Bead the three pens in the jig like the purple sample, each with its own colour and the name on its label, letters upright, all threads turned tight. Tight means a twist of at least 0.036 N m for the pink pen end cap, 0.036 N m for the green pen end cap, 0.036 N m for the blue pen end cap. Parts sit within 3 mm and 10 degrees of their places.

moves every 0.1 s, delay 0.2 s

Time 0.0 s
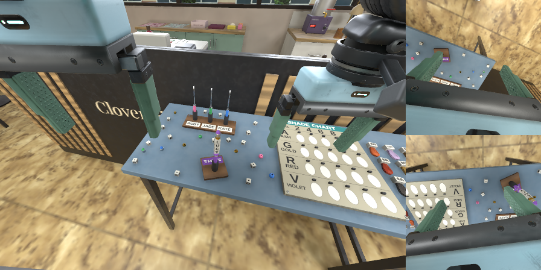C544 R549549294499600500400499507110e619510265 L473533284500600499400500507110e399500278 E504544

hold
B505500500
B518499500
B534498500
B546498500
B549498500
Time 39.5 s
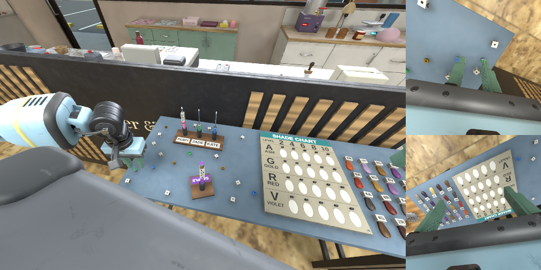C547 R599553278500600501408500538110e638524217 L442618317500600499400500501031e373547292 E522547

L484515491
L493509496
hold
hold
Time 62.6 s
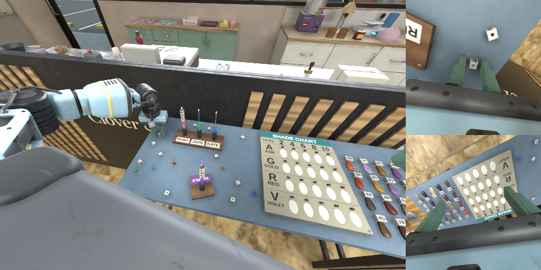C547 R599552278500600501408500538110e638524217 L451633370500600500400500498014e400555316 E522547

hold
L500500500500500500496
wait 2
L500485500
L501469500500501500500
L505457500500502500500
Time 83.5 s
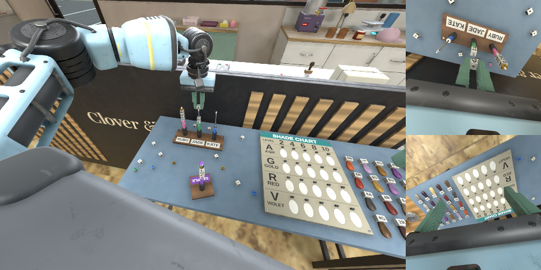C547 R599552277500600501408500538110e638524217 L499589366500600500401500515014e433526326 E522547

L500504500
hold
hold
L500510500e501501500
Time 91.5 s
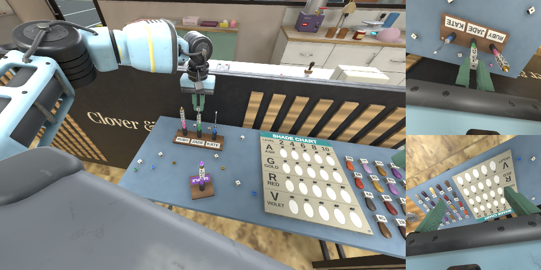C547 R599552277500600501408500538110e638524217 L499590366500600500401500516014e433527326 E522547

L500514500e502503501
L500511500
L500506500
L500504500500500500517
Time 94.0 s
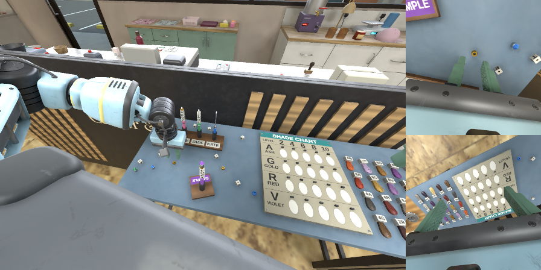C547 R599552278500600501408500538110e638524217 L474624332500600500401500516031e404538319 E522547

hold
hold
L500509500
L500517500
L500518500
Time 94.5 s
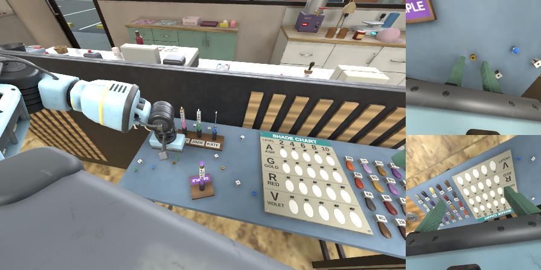C547 R599552277500600501408500538110e638524217 L473626332500600500401500516031e404539319 E522547

L500514501
L500508500
hold
hold
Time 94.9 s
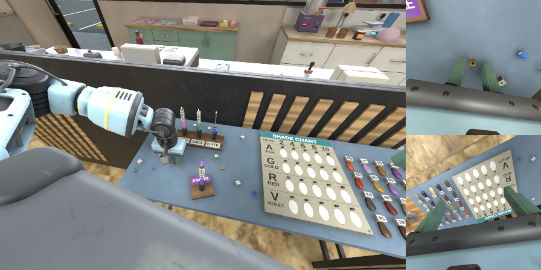C547 R599552277500600501408500538110e638524217 L473632331500600500401500516031e405542320 E522547

L500500499500500500479
hold
L500499500
hold
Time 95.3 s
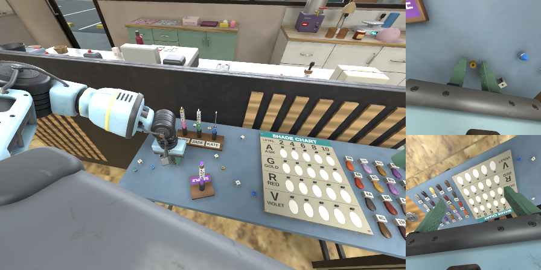C547 R599552277500600501408500538110e638524217 L473633331500600500401500516020e405542320 E522547

hold
hold
L501486502
L503471505
L508461511
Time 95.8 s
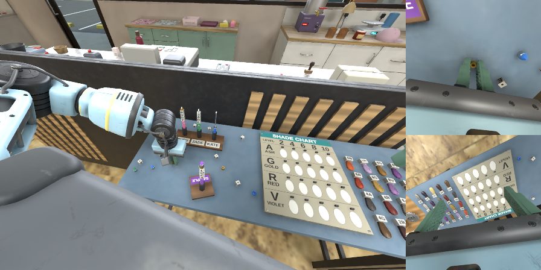C547 R599552277500600501408500538110e638524217 L473633331500600500401500516013e405542320 E522547

L513456517e509479502
L516455522e512478503
L518457525e515481504
L519460526e518484505
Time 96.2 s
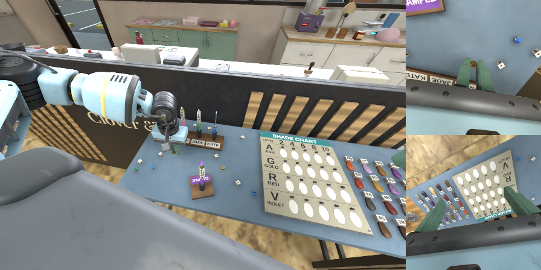C547 R599552278500600501408500538110e638524217 L477614338500600500401500516013e407533320 E522547

L521461528e523485506
L522464530e526485506
L524467532
L524474533
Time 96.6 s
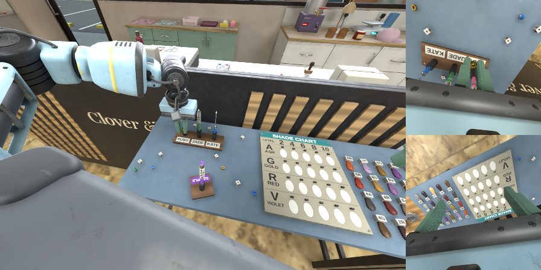C547 R599552278500600501408500538110e638524217 L485599348500600499401500516013e414528322 E522547

L523480532
L518490525500499500500
L513498518
L507501510
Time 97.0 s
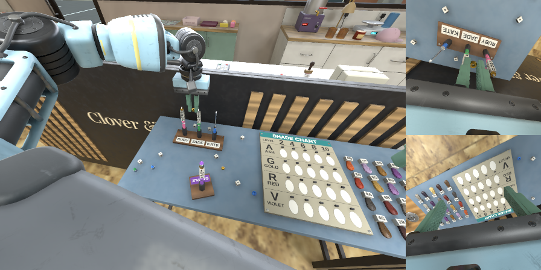C547 R599552277500600501408500538110e638524217 L495586362500600499401500516013e428524325 E522547

hold
hold
hold
hold
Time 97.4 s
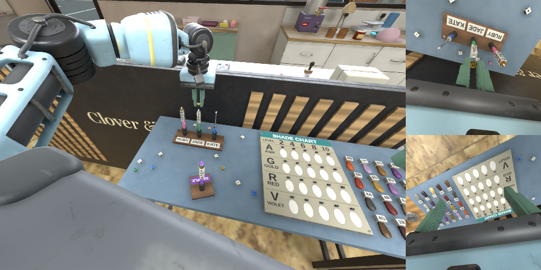C547 R599552277500600501408500538110e638524217 L499586367500600499401500515013e434525326 E522547

L500503499
L500505498
L500506498
L500505498
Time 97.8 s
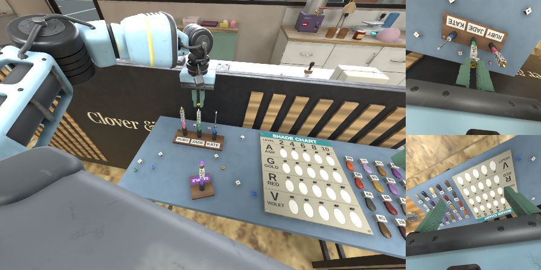C547 R599552277500600501408500538110e638524217 L499587367500600499401500515013e433525326 E522547

L500506499
L500506500
L500506500
L500504500
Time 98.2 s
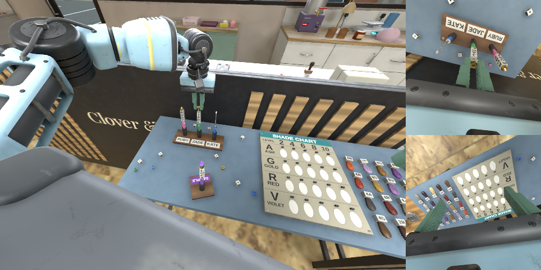C547 R599552277500600501408500538110e638524217 L499589366500600499401500515013e433526326 E522547

hold
hold
L500504500
L500508500
L500507500
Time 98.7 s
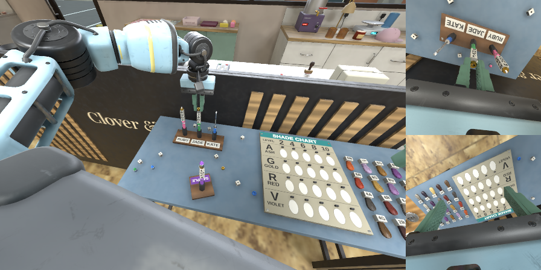C547 R599552277500600501408500538110e638524217 L499591366500600499401500515013e433527326 E522547

L500503500500500500518
L500501500
hold
hold
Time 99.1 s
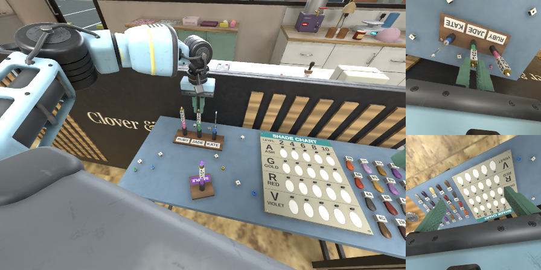C547 R599552277500600501408500538110e638524217 L499593366500600499401500515027e433528326 E522547

hold
hold
L503489495500499500500
L509479489500496500500
L518483476500490500500e507484497
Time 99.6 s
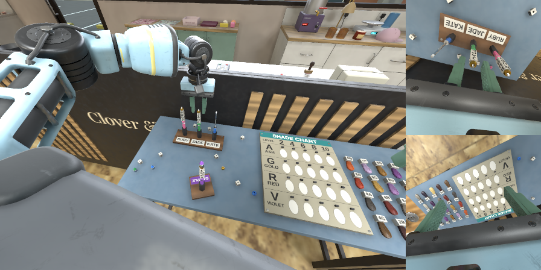C547 R599552277500600501408500538110e638524217 L499593366499600499401500515031e433528326 E522547

L526495464500484500500
L530503460500482500500
L531508460500482500500
R500500500 L530511461500481500500
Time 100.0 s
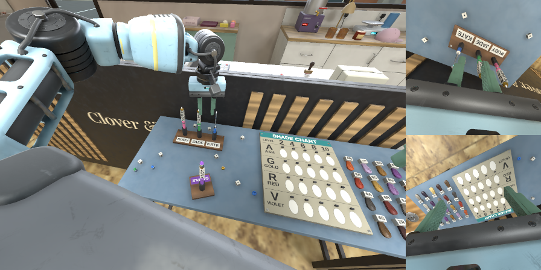C547 R599552278500600501408500538110e638524217 L510588352500600500400500493031e438522326 E522547

L529513460500481500500
L529515460499481500500e526498498
L529516462499481499500e528498497
L529518462500481499500e530500496
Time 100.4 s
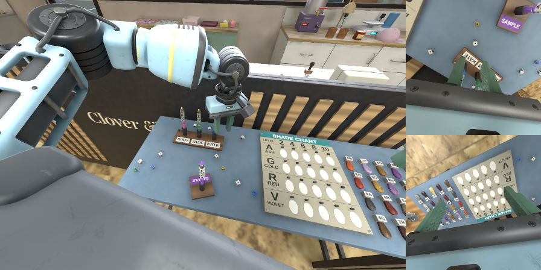C547 R599552278500600501408500538110e638524217 L523594334499600500406499466031e448521325 E522547

L527521463500482500500e532502495
L527522463500481500500e534505494
L527524464500481500500
L526527466500481499500
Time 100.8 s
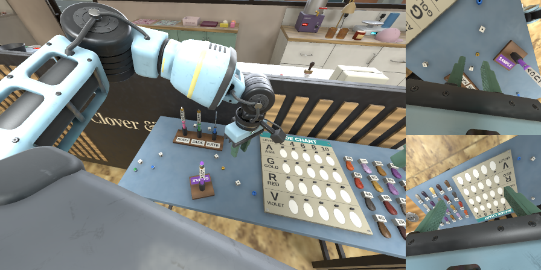C547 R599553278500600501408500538110e638524217 L534601320499600500418499443031e459521324 E522547

L523531469500482499500
L520533473500483500500
L516533480500484500500
L509529488500489500500
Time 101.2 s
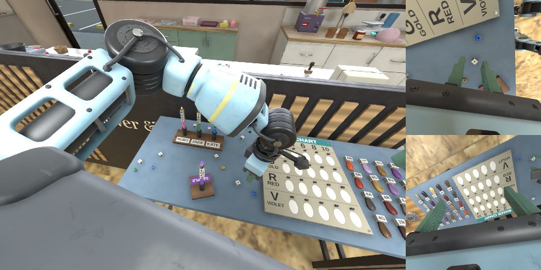C547 R599552277500600501408500538110e638524217 L544614305499600500437499423031e474526320 E522547

L504521494500495499500
L501510498500498499500
L500503500
hold
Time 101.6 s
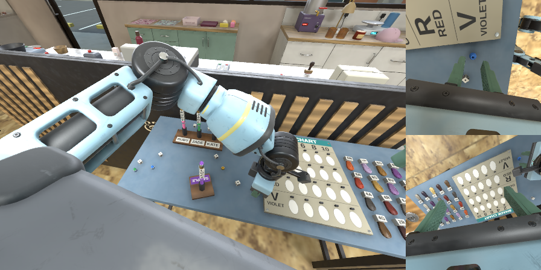C547 R599552277500600501408500538110e638524217 L548625300500600500448500415031e482534318 E522547

hold
L500509500
L500517500e505508498
L500518500
L500513501500500500481
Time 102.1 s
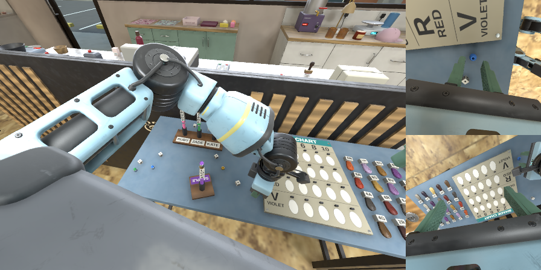C547 R599552277500600501408500538110e638524217 L548627300500600500448500414031e482535318 E522547

hold
hold
hold
hold
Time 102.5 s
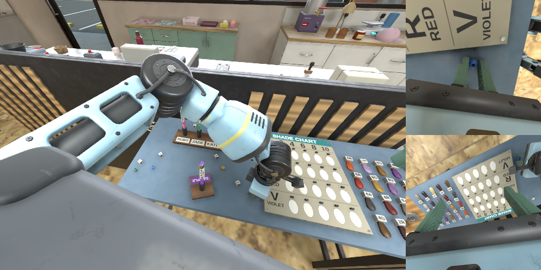C547 R599553278500600501408500538110e638524217 L548633300500600499448499414015e483538317 E522547

L500500500500500500497
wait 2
L498487504500501500500
L495474510500503500500
L490467520500505500500
L485465528500508500500
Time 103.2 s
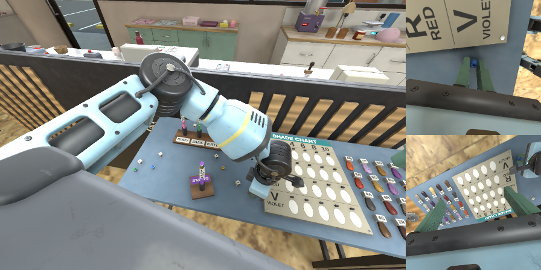C547 R599553277500600501408500538110e638524217 L548631301500600500448499415015e482537318 E522547

L483465534500509500500
L482466534499509500500
L482468535500509500500
L482469536500510501500
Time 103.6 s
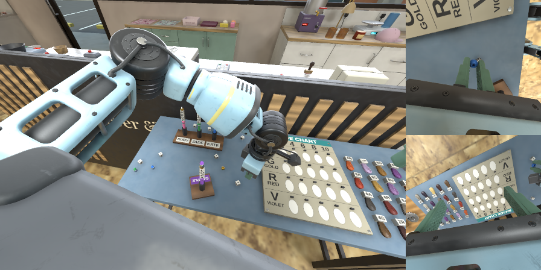C547 R599552278500600501408500538110e638524217 L542615312500600500439500421015e472529322 E522547

L481470537500510501500e478488503
L481471538500509500500e478488502
L480473539500509500500
L479475540500510500500
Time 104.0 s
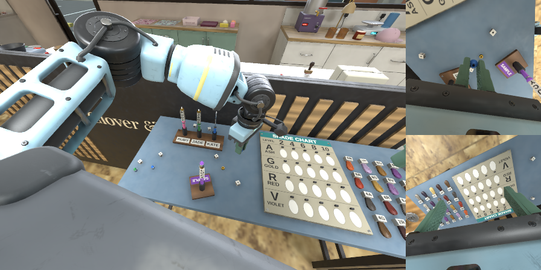C547 R599552278500600501408500538110e638524217 L534601328500600499428499431015e460523324 E522547

L479477541500510500500
L479480541500509500500
L480486540500508501500
L481492536501508501500
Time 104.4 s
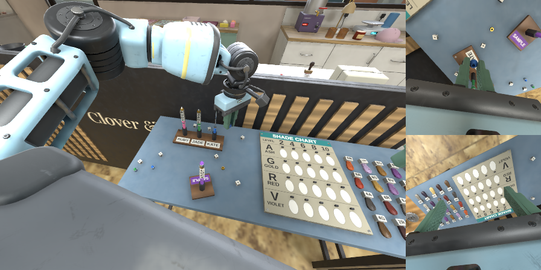C547 R599552278500600501408500538110e638524217 L525590346500600499419500442015e451521325 E522547

L486497528501505500500
L490500519500502500500
L495501509500501500500
hold
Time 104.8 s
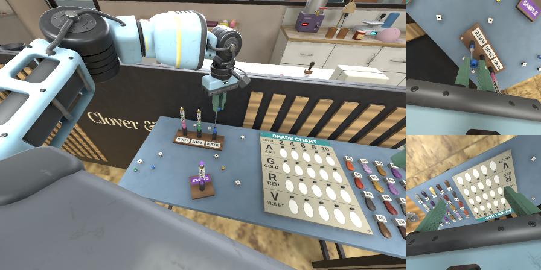C547 R599552277500600501408500538110e638524217 L517586361500600499413500451015e448523325 E522547

hold
hold
hold
L500501500
L501503500
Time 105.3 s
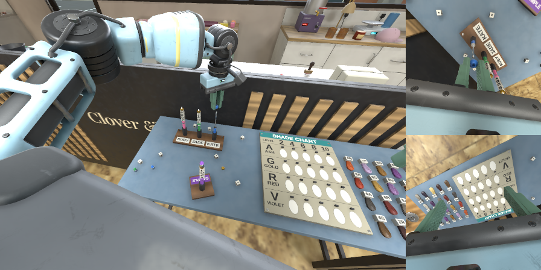C547 R599552278500600501408500538110e638524217 L515586364500600499412500452015e448523326 E522547

L501505499
L501506499
L501506499
L500506499
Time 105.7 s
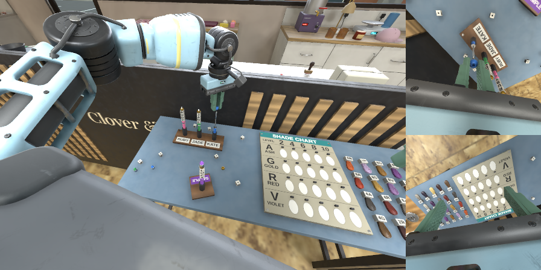C547 R599552278500600501408500538110e638524217 L516588363500600499412499452015e448524326 E522547

L500505500
L500505501
hold
L500502500
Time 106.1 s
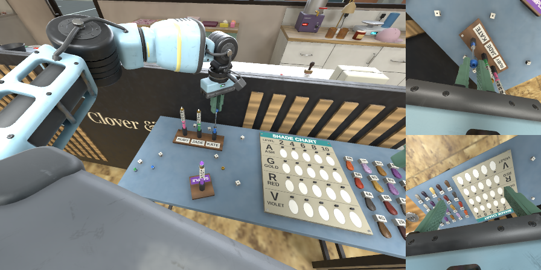C547 R599552278500600501408500538110e638524217 L516590363500600499412500452015e449525326 E522547

hold
hold
L500512500
L500524500e502509502
L500533500e503512502
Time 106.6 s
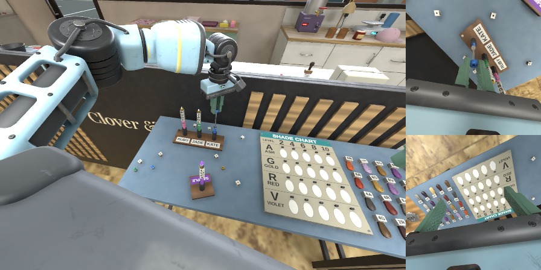C547 R599552278500600501408500538110e638524217 L516591363500600499412500452015e449526326 E522547

L500534500
L500531499
L500524500
L500512500
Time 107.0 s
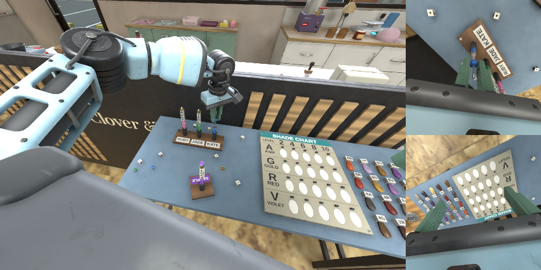C547 R599552277500600501408500538110e638524217 L516604363500600499412499452015e450531327 E522547

L500505500500500500517
hold
hold
hold
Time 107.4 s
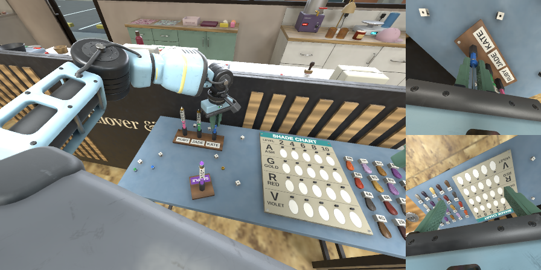C547 R599552277500600501408500538110e638524217 L516610363500600499412499452017e450535328 E522547

hold
hold
L499484500
L499468501500499500500
L497456502500497500500
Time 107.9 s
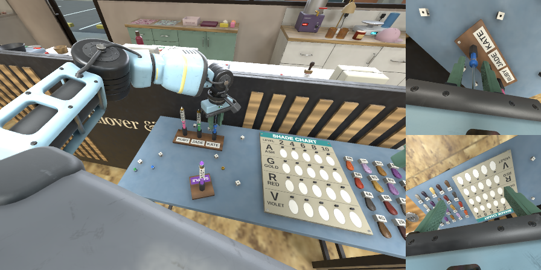C547 R599552277500600501408500538110e638524217 L516610363500600499412499452031e450535327 E522547

L493451504500496500500
L488449508500495500500
L482454512500495500500e490477495
L473460517500495500500
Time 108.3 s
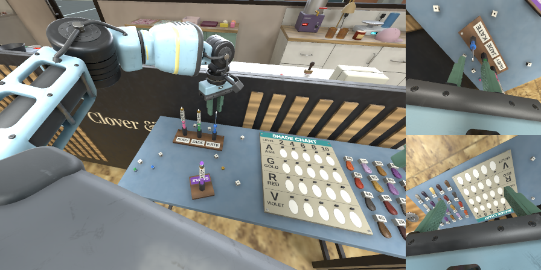C547 R599552278500600501408500538110e638524217 L513587365500600500415500447031e446524326 E522547

L465469520500495500500
L456483522500495500500
L452497519500495501500
L451512511500495501500
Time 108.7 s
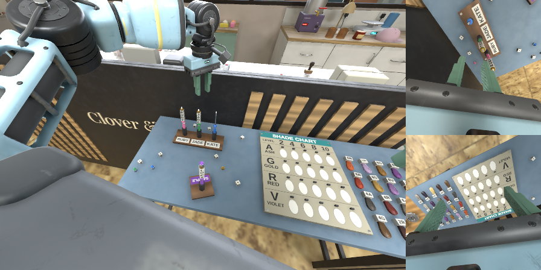C547 R599552277500600501408500538110e638524217 L500574372500600500419500441031e441518325 E522547

L454522503500495500500
L458531493500495500500e459509494
L463535484500495500500
L469537476
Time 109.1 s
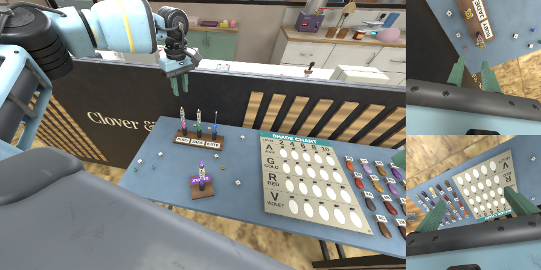C547 R599552277500600501408500538110e638524217 L479580376500600500424500435031e425521323 E522547

L474539472
L479538469
L482538466
L485538465e476512489
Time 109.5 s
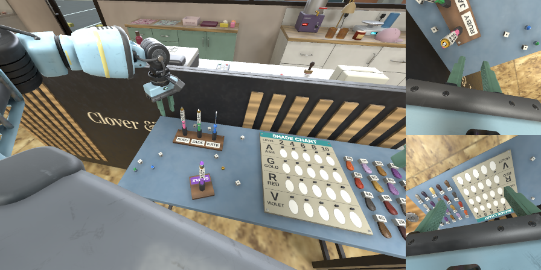C547 R599552277500600501408500538110e638524217 L466597365500600500426500432031e408526319 E522547

L487538464e480511490
L489537467e485511492
L491536471e486517493
L494529479e490519495
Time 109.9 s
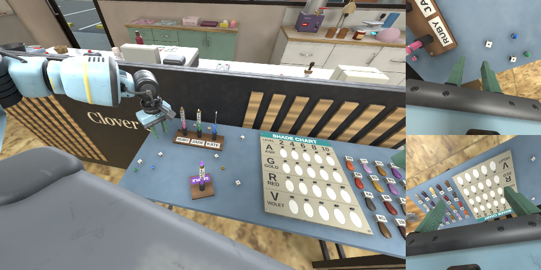C547 R599552278500600501408500538110e638524217 L459616348500600500426500432031e395534314 E522547

L496522488
L499511496
hold
L500500500
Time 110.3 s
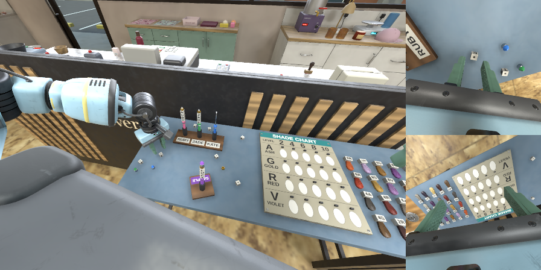C547 R599553278500600501408500538110e638524217 L458625342500600500426500432031e393539312 E522547

hold
L500501500
L500508500
L500516500
L500518500
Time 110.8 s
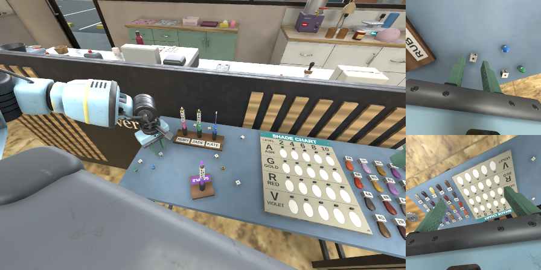C547 R599553278500600501408500538110e638524217 L458627342500600500426500433031e393540313 E522547

L500514500500500500479
L500507500
L500501500
hold
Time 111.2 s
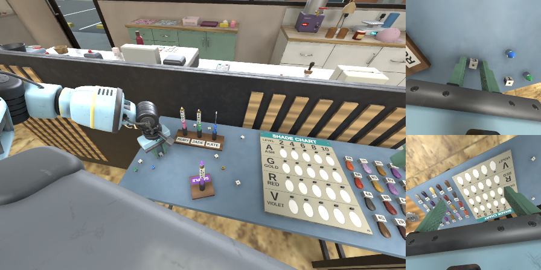C547 R599553278500600501408500538110e638524217 L458633342500600499426499433020e395542314 E522547

hold
L500500500500500500496
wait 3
L505486502500502500500
L511472504500505500500
L521464508500511500500
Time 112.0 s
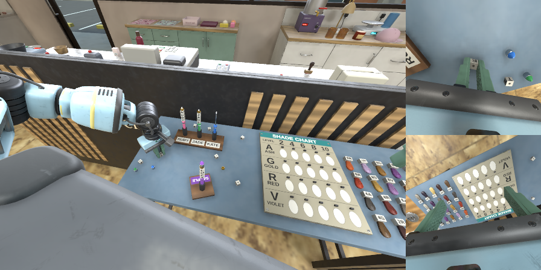C547 R599553278500600501408500538110e638524217 L458632342500600499426499433014e395542314 E522547

L529462511500516500500
L534461513500518500500e527481514
L536462514500519500500
L537464514500519500500
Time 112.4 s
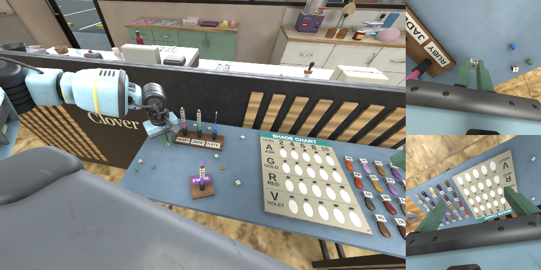C547 R599553278500600501408500538110e638524217 L468616346500600500415500448014e399537316 E522547

L538466514500518500500
L539468515500518500500
L541469515500518500500
L542471516500518500500
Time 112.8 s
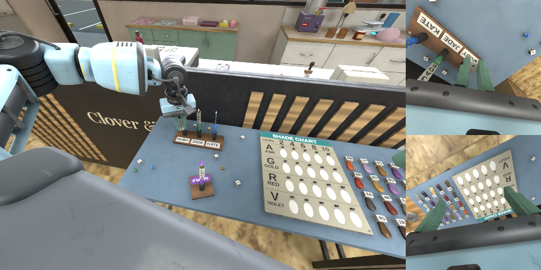C547 R599552277500600501408500538110e638524217 L485600352500600500403500474014e413529322 E522547

L543475516500518500500
L543481516501517500500e547493504
L540487515501515500500
L531493512501510500500
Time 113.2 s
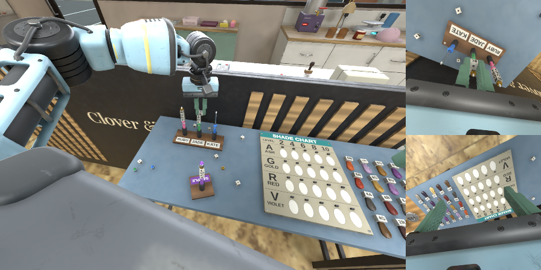C547 R599552277500600501408500538110e638524217 L503588359500600499400500502014e431526326 E522547

L522500508500506500500
L511501504
hold
hold
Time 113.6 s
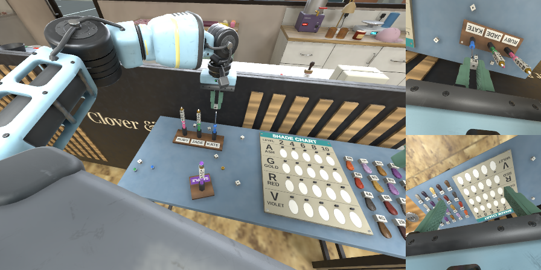C547 R599552277500600501408500538110e638524217 L516586363499600499401499516014e448525326 E522547

hold
hold
L500502500
L500504500
L500505499
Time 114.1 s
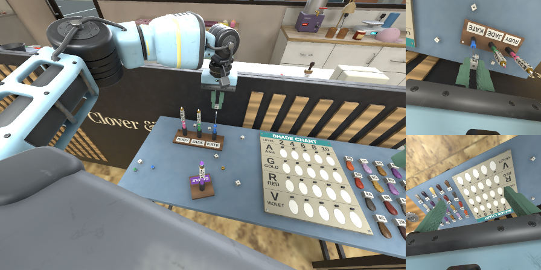C547 R599552277500600501408500538110e638524217 L516586363499600500401499515014e448526326 E522547

L500505498
L500505499
L500506500
L500506500
